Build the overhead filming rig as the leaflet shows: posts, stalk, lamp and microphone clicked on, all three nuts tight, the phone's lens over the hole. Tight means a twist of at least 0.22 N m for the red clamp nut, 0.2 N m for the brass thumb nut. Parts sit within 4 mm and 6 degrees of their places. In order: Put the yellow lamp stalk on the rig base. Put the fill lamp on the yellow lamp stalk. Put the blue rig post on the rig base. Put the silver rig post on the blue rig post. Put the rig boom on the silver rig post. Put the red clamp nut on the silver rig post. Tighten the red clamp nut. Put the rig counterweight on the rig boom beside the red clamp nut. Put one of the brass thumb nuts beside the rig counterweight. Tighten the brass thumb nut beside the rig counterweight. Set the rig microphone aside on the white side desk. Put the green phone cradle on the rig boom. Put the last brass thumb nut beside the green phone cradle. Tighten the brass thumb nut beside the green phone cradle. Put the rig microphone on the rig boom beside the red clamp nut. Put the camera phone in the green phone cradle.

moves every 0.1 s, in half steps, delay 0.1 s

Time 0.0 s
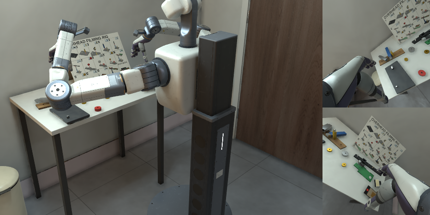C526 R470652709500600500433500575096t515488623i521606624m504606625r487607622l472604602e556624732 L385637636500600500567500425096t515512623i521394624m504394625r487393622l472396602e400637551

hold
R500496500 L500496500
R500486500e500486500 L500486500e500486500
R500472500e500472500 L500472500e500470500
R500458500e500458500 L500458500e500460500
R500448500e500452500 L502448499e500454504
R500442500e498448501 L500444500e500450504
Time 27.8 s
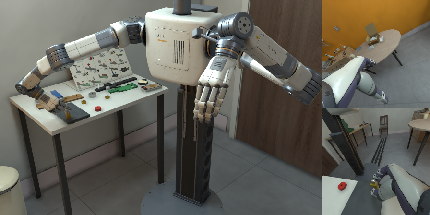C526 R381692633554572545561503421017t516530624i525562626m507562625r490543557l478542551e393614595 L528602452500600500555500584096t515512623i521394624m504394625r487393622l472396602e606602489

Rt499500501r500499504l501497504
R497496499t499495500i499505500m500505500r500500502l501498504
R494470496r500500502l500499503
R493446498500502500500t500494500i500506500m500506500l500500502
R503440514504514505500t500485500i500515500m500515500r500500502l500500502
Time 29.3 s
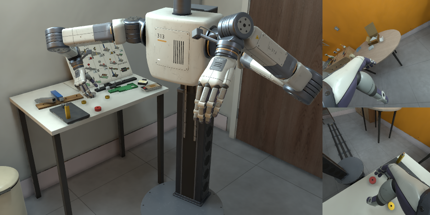C526 R411685674554583513478529407072t515503625i524590626m507590625r490540566l479539559e385601619 L528602451500600500555500584096t515512623i521394624m504394625r487393622l472396602e607602489

R581512609517558522500
R581512609515558522500
R581510609515558524500e548470659
R583512608517558523500e565470657
R584514607517558522500
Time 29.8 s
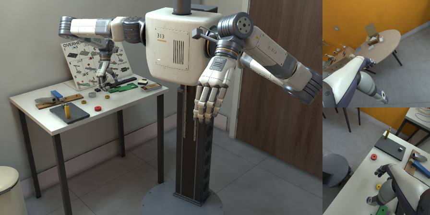C526 R430688701540592501431531435072t515503625i524590626m507590625r490540566l479539559e391597656 L528602451500600500555500584096t515512623i521394624m504394625r487393622l472396602e607602489

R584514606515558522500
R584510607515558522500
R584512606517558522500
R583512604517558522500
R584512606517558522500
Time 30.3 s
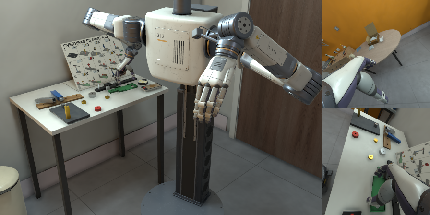C526 R451692727521598497404520481072t515503625i524590626m507590625r490540566l479539559e415594689 L528602452500600500555500584096t515512623i521394624m504394625r487393622l472396602e607602489

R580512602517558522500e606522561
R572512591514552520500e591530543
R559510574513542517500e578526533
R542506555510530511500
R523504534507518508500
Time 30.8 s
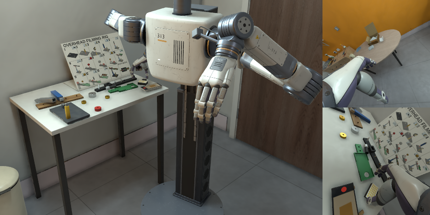C526 R468695750504600503404503526072t515503625i524590626m507590625r490540566l479539559e440599703 L528602452500600500555500584096t515512623i521394624m504394625r487393622l472396602e606602489

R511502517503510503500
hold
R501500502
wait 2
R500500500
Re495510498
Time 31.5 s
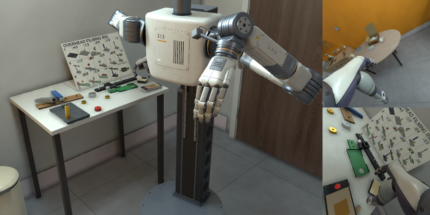C526 R471695753503600505405501532072t515503625i524590626m507590625r490540566l479539559e445600705 L528602451500600500555500584096t515512623i521394624m504394625r487393622l472396602e606602489

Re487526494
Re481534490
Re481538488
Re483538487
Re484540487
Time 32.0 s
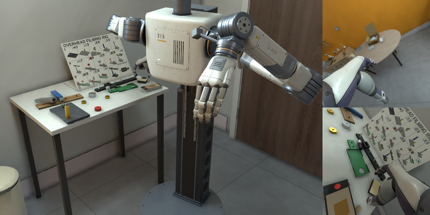C526 R471695753503600505405501532072t515503625i524590626m507590625r490540566l479539559e442605703 L528602451500600500555500584096t515512623i521394624m504394625r487393622l472396602e606602489

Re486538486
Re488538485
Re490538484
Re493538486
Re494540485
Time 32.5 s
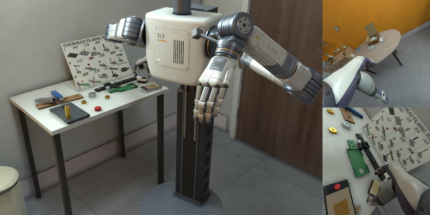C526 R471695753503600505405501532072t515503625i524590626m507590625r490540566l479539559e438615699 L528602451500600500555500584096t515512623i521394624m504394625r487393622l472396602e607602489

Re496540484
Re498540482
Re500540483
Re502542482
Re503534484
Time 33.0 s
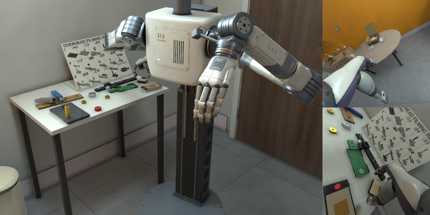C526 R471695753503600505405501532072t515503625i524590626m507590625r490540566l479539559e437625695 L528602451500600500555500584096t515512623i521394624m504394625r487393622l472396602e606602489

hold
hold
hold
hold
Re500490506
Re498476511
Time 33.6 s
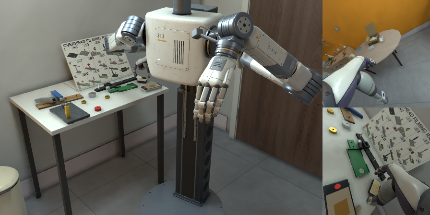C526 R471695753503600505405501532072t515503625i524590626m507590625r490540566l479539559e438629693 L528602451500600500555500584096t515512623i521394624m504394625r487393622l472396602e606602489

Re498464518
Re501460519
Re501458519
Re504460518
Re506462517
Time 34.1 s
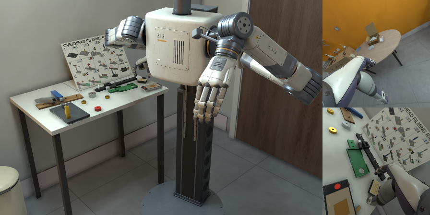C526 R471695753502600505405501532072t515503625i524590626m507590625r490540566l479539559e437621697 L528602451500600500555500584096t515512623i521394624m504394625r487393622l472396602e606602489

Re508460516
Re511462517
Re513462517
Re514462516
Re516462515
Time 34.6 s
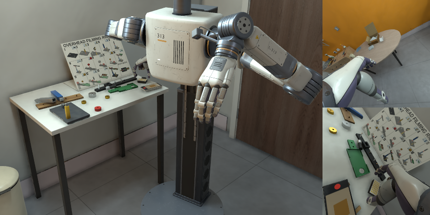C526 R471695753502600505405501532072t515503625i524590626m507590625r490540566l479539559e439611701 L528602451500600500555500584096t515512623i521394624m504394625r487393622l472396602e606602489

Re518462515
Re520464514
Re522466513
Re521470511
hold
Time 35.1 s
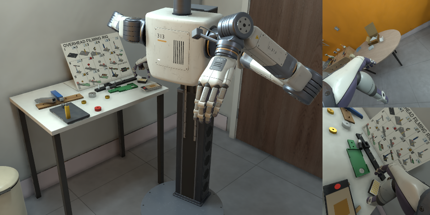C526 R471695753503600505405501532072t515503625i524590626m507590625r490540566l479539559e444602704 L528602451500600500555500584096t515512623i521394624m504394625r487393622l472396602e606602489

hold
hold
R499500503
R498502518501500502500
R498504535
R498504535
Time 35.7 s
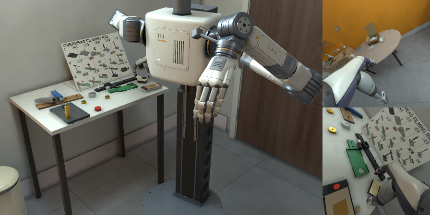C526 R470695755502600505405500532072t515503625i524590626m507590625r490540566l479539559e446600705 L528602451500600500555500584096t515512623i521394624m504394625r487393622l472396602e606602489

R498502524
R499500513
R498500507
hold
hold
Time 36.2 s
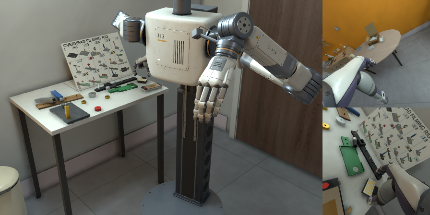C526 R470696760502600505405500532072t515503625i524590626m507590625r490540566l479539559e449601706 L528602451500600500555500584096t515512623i521394624m504394625r487393622l472396602e606602489

hold
R500516500
R499532503
R499540503
R499536503
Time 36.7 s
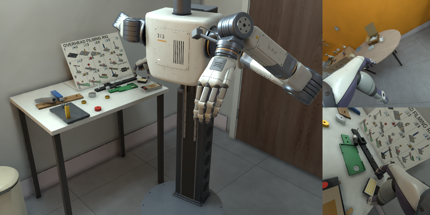C526 R470700761502600505405500532072t515503625i524590626m507590625r490540566l479539559e450603706 L528602451500600500555500584096t515512623i521394624m504394625r487393622l472396602e606602489

R500528500
R502524499
R500514500
hold
hold
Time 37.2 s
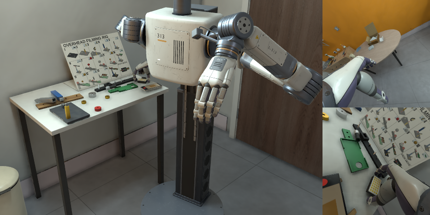C526 R470706761502600505405500532072t515503625i524590626m507590625r490540566l479539559e454608706 L528602451500600500555500584096t515512623i521394624m504394625r487393622l472396602e606602489

Rt500504500i500496500m500495500
hold
Rt500504500m500495500
Rt500504500i500496500m500495500
Rt500504500i500496500m500495500
Rt500504500i500496500m500495500
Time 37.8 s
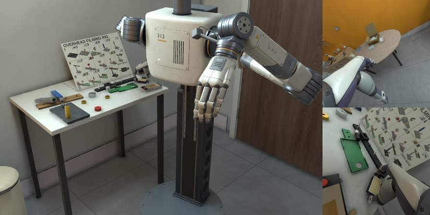C526 R470706761502600505405500532063t515507625i524586626m507585625r490540566l479539559e454608706 L528602451500600500555500584096t515512623i521394624m504394625r487393622l472396602e606602489

Rt500504500i500496500m500495500
Rt500504500i500496500m500495500
Rt500499500i500496500m499500500
Ri500495500
Ri500495500m500501500
Rt500506499i500498499m500497499
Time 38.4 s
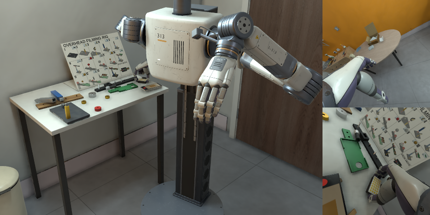C526 R470706761502600505405500532055t515510625i524579626m506580625r490540566l479539559e454608706 L528602451500600500555500584096t515512623i521394624m504394625r487393622l472396602e606602489

Rt501516499i500496499m500492499r500501498l500500498
Rt502524497i499492499m500489498r500500497
R500496500t502523497i499490499m500490498r500500497l501500497
R500480500t501523496i499488498m500488497r500500497
R500462500i499487498r500500497l501501498
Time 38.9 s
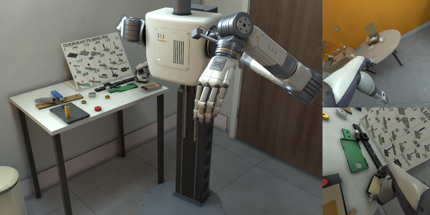C526 R470706761502600505405500532051t515513624i524578626m506578625r490540563l479539557e453607706 L528602451500600500555500584096t515512623i521394624m504394625r487393622l472396602e606602489

R500456500r500500497l500500498
R501460502i499488498r500500497l500500498
R500476500
R500492500r500501497l500501498
hold
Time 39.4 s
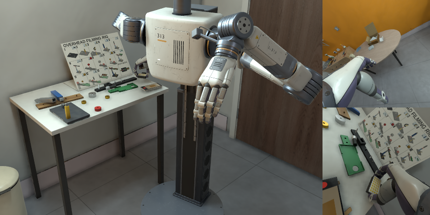C526 R470697761502600505405500532050t515512624i524578625m506578625r490540559l479540554e450602706 L528602451500600500555500584096t515512623i521394624m504394625r487393622l472396602e606602489

hold
Rr500501499l500501498
R500484500
R500456500
R500438500t502523496r499501499
R500438500
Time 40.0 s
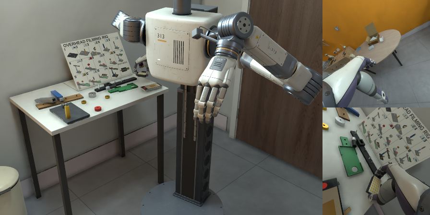C526 R470694761502600505405500532050t515512624i524578625m506578625r490542557l478541551e448600706 L528602452500600500555500584096t515512623i521394624m504394625r487393622l472396602e606602489

R500456500
hold
hold
hold
hold
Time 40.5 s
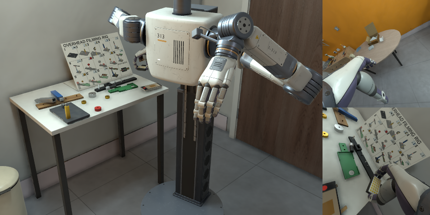C526 R470685761502600505405500532050t515512624i524578625m506578625r490542556l478541551e445596705 L528602451500600500555500584096t515512623i521394624m504394625r487393622l472396602e606602489

B500501500
B502509500
B506522500
R503496497 B509533500
B509534500
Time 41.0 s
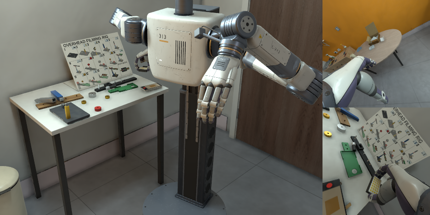C526 R473686757502600505405500532050t515512624i524578625m506578625r490542556l478541551e448596702 L531601448500600499555500584096t515512623i521394624m504394625r487393622l472396602e609602486

B507524500
hold
hold
hold
hold
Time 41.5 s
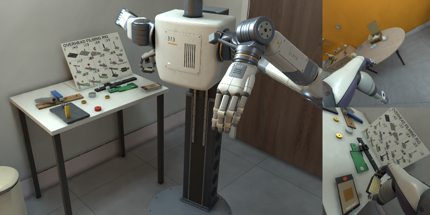C526 R479685750502600505405500532050t515512624i524578625m506578625r490542556l478541551e455596694 L537602441500600500555500584096t515512623i521394624m504394625r487393622l472396602e616602478

hold
hold
hold
hold
hold
